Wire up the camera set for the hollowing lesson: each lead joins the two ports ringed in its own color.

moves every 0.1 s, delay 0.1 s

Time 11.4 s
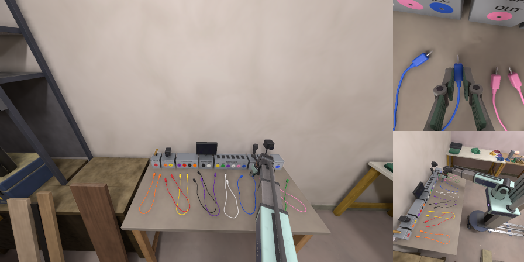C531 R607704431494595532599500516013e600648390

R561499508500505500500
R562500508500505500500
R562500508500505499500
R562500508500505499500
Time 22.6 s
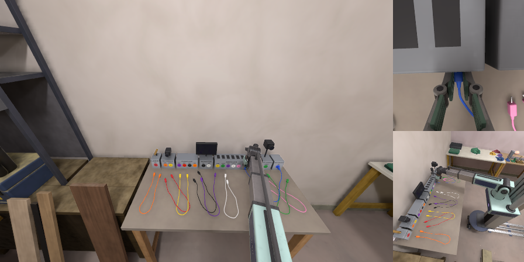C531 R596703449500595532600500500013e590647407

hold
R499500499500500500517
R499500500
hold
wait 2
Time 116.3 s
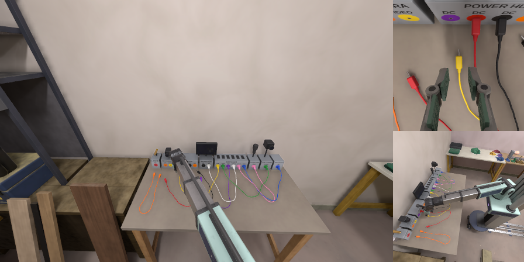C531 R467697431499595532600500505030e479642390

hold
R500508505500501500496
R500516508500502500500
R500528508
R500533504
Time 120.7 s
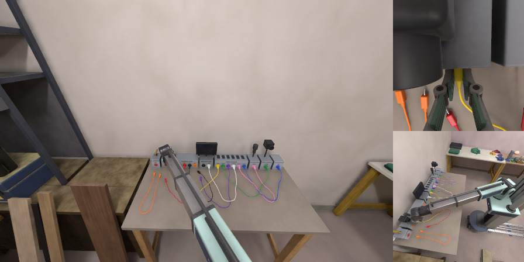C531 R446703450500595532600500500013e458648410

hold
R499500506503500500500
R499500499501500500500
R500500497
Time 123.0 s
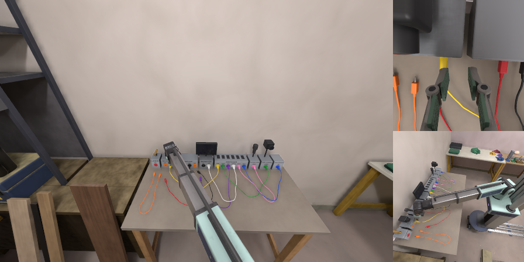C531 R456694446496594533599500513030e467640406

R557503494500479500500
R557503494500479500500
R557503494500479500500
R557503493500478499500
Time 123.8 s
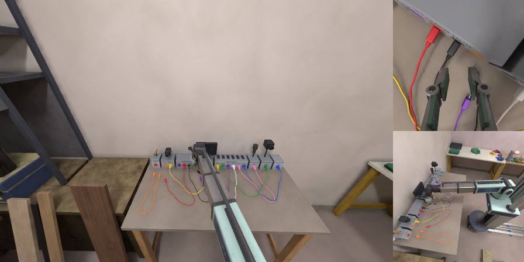C531 R496696442480594526580500560030e510641403

R532501496500487499500
R518501498
hold
R502500500
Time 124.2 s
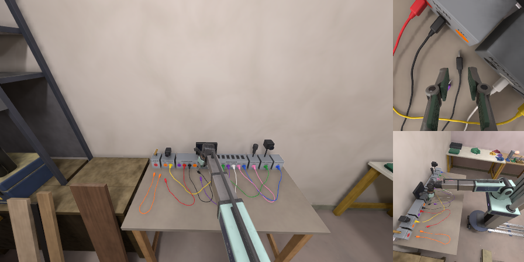C531 R506697441477594523571500571030e523642403

R500500500500500500500
hold
R500501500
R499508502
R498517503500499500500
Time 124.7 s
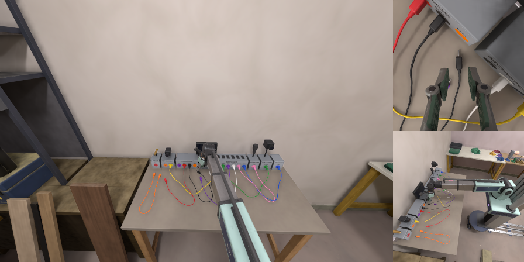C531 R507697441477595523570500571030e523642404

R496528505
R496534504
R498532503
R499524501
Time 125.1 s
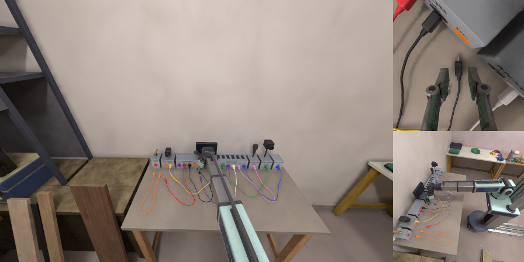C531 R505708443477595523570500572030e522651405

R500514500
hold
hold
R500500500500500500470
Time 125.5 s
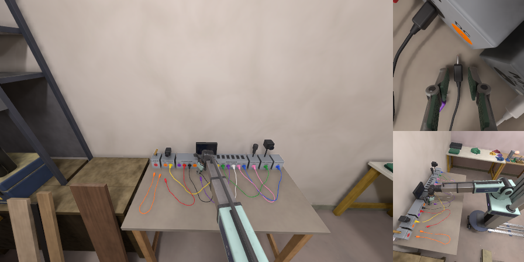C531 R505711443477594523570500572030e522654405

hold
hold
hold
hold
hold
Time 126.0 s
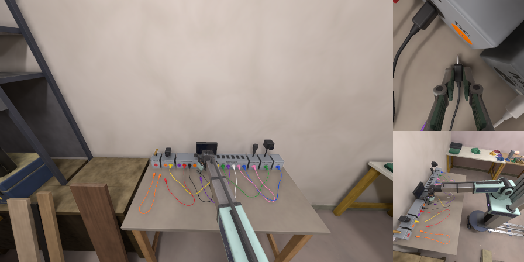C531 R505711443477594523570500572013e522654405

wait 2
R500492496
R500484493500501500500
R502478490500506500500
R504479491500513500500
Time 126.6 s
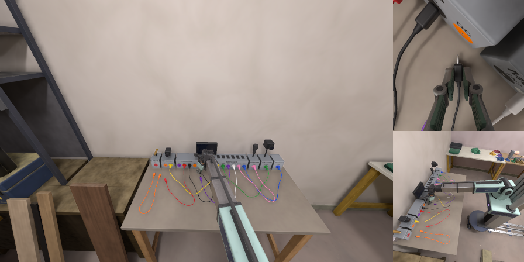C531 R505709442477595523570500571013e522653404

R506485494500518500500
R507491496500520500500
R508496499500521500500
R508498499500521500500
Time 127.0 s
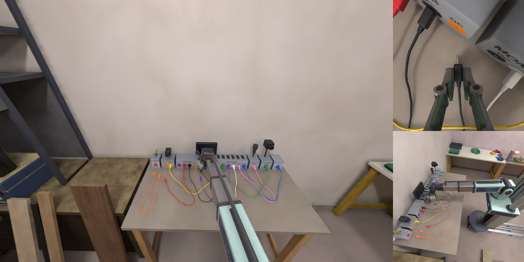C531 R507703439482595527583500555013e522647399

R508499500500521500500
R507500500500521500500
R507500501500521500500
R507500502500521500500
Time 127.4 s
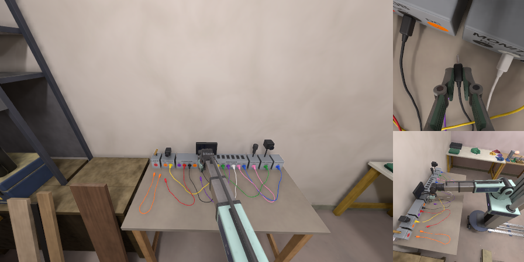C531 R510703439488595531594500535013e521647397

R508500504500521500500
R507500506500520500500
R506501509500516500500
R504500510500511500500
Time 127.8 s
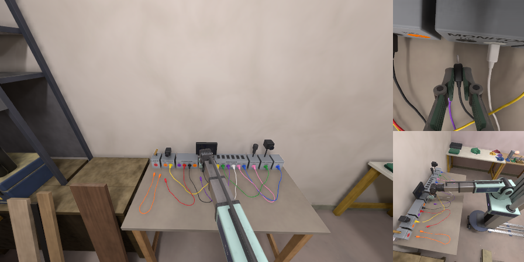C531 R513703441497595533600500508013e519647398

R502500508500506500500
hold
hold
R500500500
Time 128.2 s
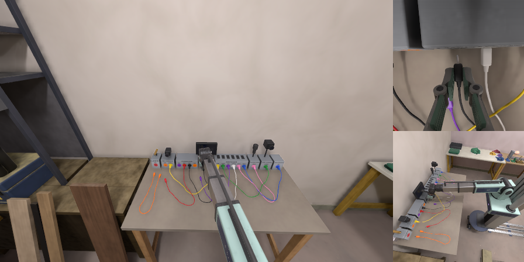C531 R513703443500595533600500500013e518647400

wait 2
R500500503
R500500506
R500500509
R500500510
R500500510501500500500
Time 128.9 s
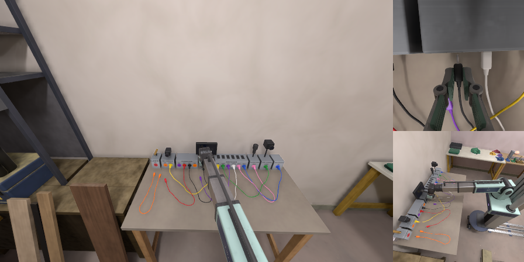C531 R513703445500595533600500500013e518647402

R500500511
R500500513502500500500
R500500515
R500500516503500500500
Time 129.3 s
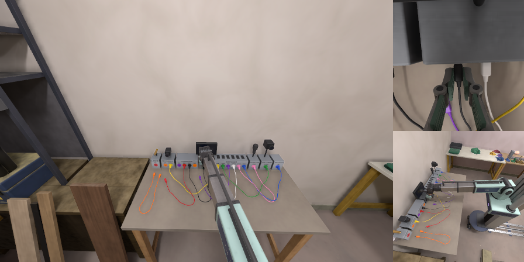C531 R514703448500595532600500500013e518647406

R500500518
R500500518
hold
hold
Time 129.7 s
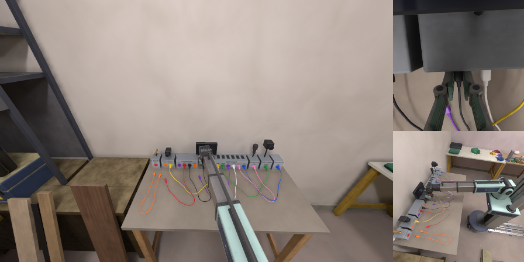C531 R514703450500595532600500499013e518647408

R499500506502499500500
R499500499501499500500
R499500498
R500500498
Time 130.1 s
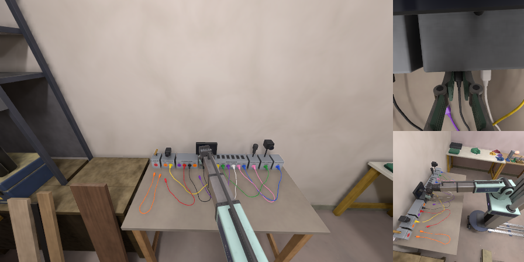C531 R514703449500595532600500500013e518647406

R500500498
hold
hold
R500500499500500500517
R500500500
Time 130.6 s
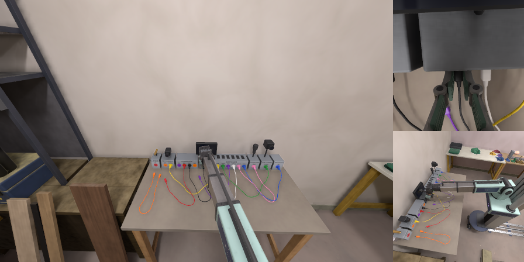C531 R514703449500594533600500500013e518647406

hold
hold
hold
hold
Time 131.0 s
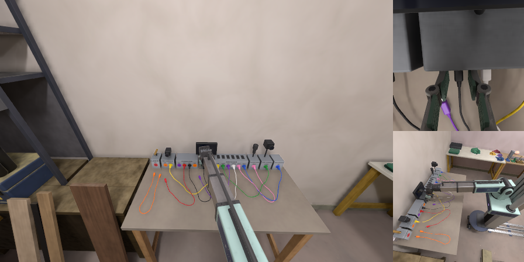C531 R514703449500594533600500500030e518647406

R500490497
R499481493500499500500
R495476480500493500500
R490481467500487500500
R486491456499481500500
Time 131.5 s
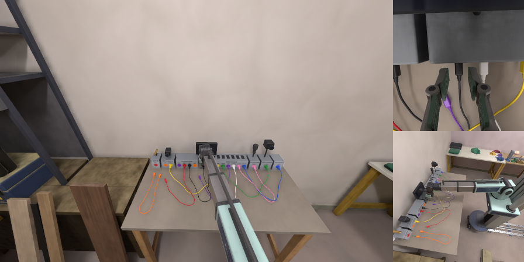C531 R513698447499594533600500502030e518643403

R485499453500479500500
R486504460500482500500
R490504470500486500500
R494502484
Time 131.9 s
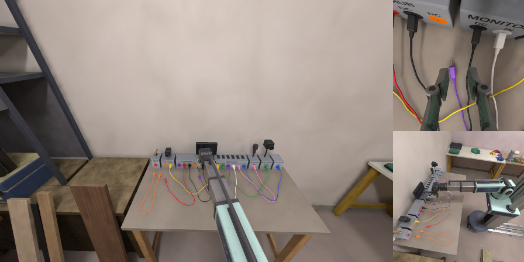C531 R509696431492594532597500525030e518641389

R498501493499496500500
hold
R500500500
hold
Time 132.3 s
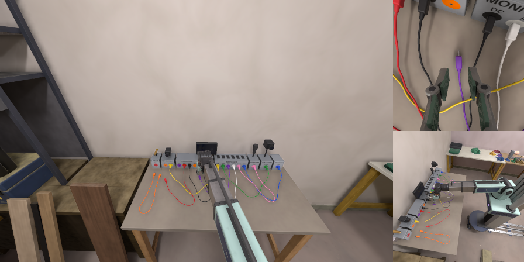C531 R507697427490595531595500532030e518642385

R500501501500500500496
R498508504
R496517506500499500500
R496527506
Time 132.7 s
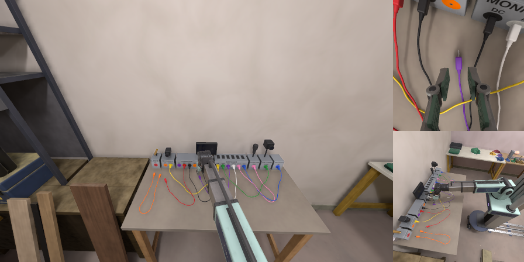C531 R507698428490595531595500532026e518642386

R497533503
R499531501
R500525500
R500514500
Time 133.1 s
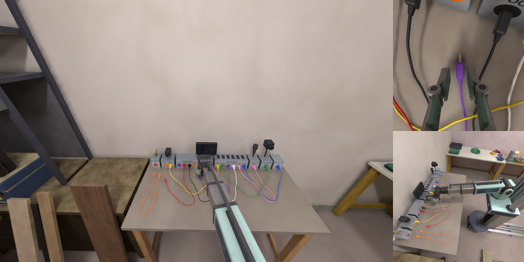C531 R506709429489595530594500533026e517651387

hold
R500502500
R500500500500500500474
hold
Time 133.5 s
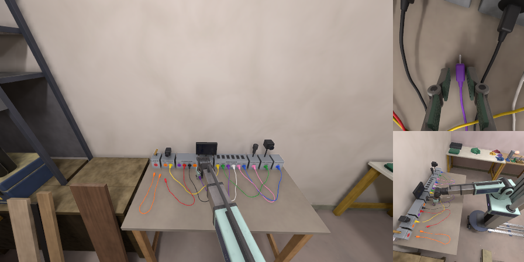C531 R506711429489595530594500533026e517654387

hold
hold
hold
hold
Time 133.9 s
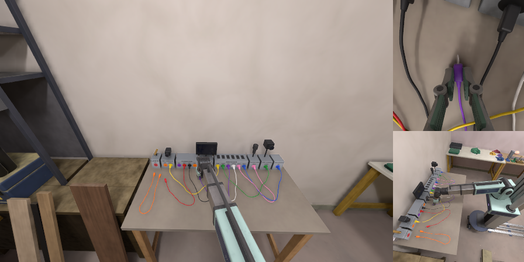C531 R506711429489595530594500533013e517654387

R500491500
R499480500
R494464501500502500500
R486457503500503500500
R469465508500507500500
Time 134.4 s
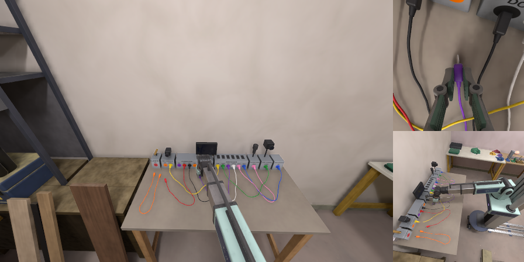C531 R505705429490595530595500532013e516649387

R453481512500510500500
R441495515500513500500
R437499516501514500500
R437500515501514501500
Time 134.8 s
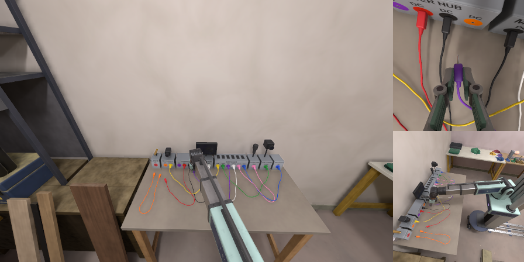C531 R489696433494595531598500520013e497641392

R439501515501514501500
R447507516500512501500
R457514518500510500500
R474518518500506500500
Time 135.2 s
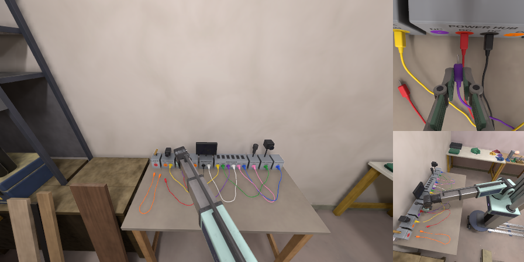C531 R468698438499594533600500504013e478643398

R488517518
R497511512
hold
R500501501
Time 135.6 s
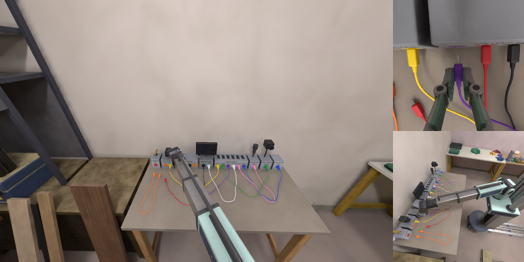C531 R463703443500594533600500500013e474647402

hold
hold
R501500503
R501500506
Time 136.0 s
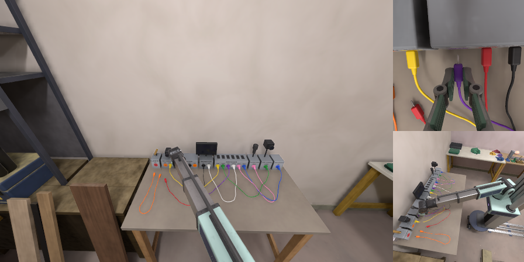C531 R464703444500594533600500500013e474647402

R501500509
R500500510
R500500510
R500500511501500500500
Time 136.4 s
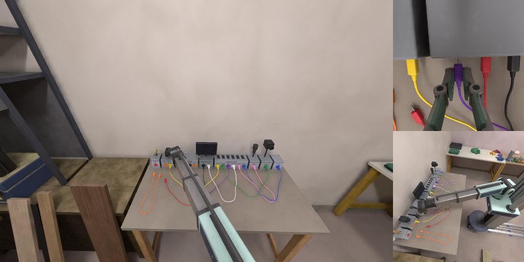C531 R464703446500594533600500500013e474647405

R500500512
R500500515502500500500
R500500515
R500500518503500500500
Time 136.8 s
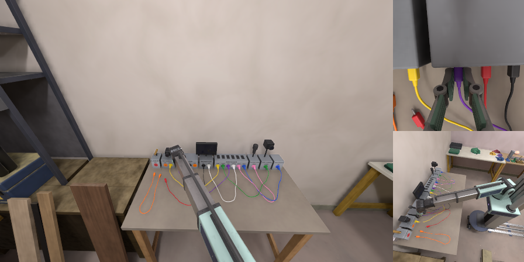C531 R464703449500595532600500500013e474648408

hold
R500500514
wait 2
R500500506502500500500
R500500499
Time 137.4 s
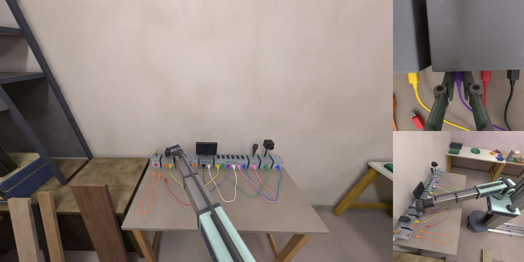C531 R464703450500595532600500500013e474648410

R500500498501500500500
R500500498
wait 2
R501500499500500500517
R501500500
